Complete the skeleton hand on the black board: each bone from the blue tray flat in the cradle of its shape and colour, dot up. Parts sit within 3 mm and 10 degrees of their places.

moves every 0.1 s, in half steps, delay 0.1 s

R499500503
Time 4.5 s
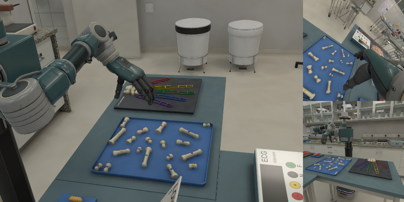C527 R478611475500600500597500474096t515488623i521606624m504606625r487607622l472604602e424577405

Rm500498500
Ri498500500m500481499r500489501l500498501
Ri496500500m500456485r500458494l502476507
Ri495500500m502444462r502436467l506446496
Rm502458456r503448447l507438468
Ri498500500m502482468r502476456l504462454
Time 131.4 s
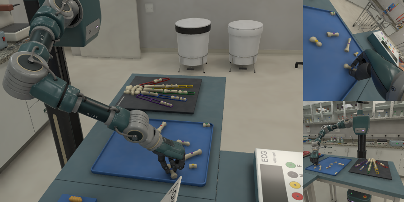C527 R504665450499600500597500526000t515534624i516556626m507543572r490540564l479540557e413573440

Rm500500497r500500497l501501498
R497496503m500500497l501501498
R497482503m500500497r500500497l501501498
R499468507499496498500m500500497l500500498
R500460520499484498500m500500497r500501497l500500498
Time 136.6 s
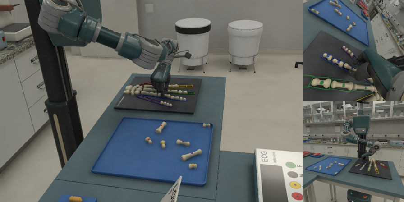C527 R502662578500600500453500412003t516533624i516558626m507545563r490543556l478541551e487595529

R498484501t500492500i499511499m500499504r500499504l500500502
R498464501t500490500i499516498l500499503
R497436499t499493500i499511499m500499508r500498507l501498506e524454489
R497416499i499504500l501498505e533428489
R499422498i500499501m499500506r500500504l500500503e530428493
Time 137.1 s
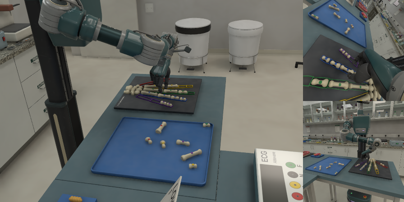C527 R502653578500600500453500412020t515523624i515572625m507544569r490541561l479540556e489591528

R498442501m499500504r500500502l500500502e518450496
R498470501r500500502l500500502e508474498
hold
Rr500500502
hold
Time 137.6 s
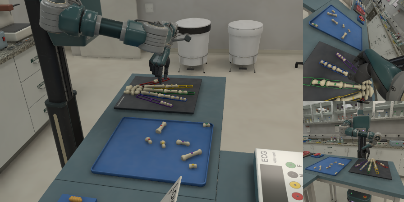C527 R502643578500600500453500412020t515523624i515571626m506544574r490541565l478539559e493579526

hold
hold
R499500498
hold
hold
R497500499
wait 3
R499500494500504500500
R501502482503514501500
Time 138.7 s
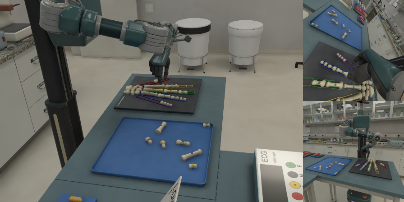C527 R502643578500600500453500412020t515523624i515571626m506544574r490541566l478539559e493580526

R502506471505526502500
R502508457507536501500
R502508446509546500500e486526423
R502506433509554500500e478532409
R502506422506562504500e470532401
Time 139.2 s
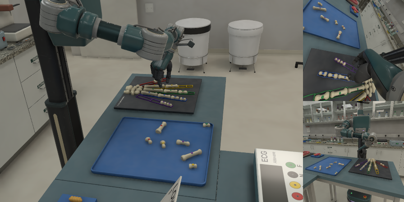C527 R503645570500600505433504426020t515523624i515571626m506544574r490541566l478539559e491583514

R502506413504568505500e461526397
R499504406502570504500e453524392
R494500401499572503500e444520392
R492498400497572503500e435518396
R491494403495570504500e432512404
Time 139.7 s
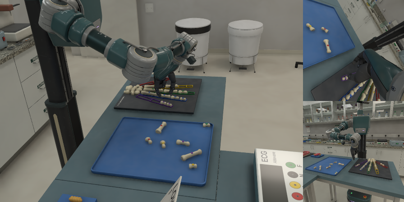C527 R503646549501600509404504471020t515523624i515571626m506544574r490541566l478539559e480590487

R486492407494564505500e432506415
R485490414494558505500e435500426
R484490426494550505500e440496437
R486490440493540503500e450496453
R489492457495530503500
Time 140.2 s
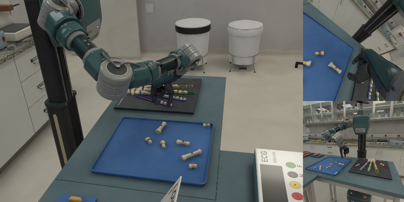C527 R499644522501600503406500533020t515523624i515571626m506544574r490541566l478539559e463591466

R492494473496518502500
R495498489498508501500
R497498499
hold
hold
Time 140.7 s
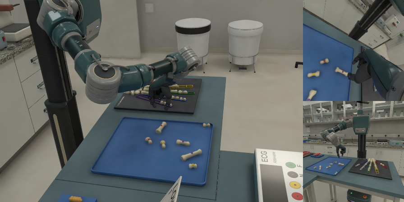C527 R498643515500600500412500547020t515523624i515571626m506544574r490541566l478539559e457590461

hold
hold
hold
R500498504
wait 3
R497530503t500502500i500498500
R497562503t500501500
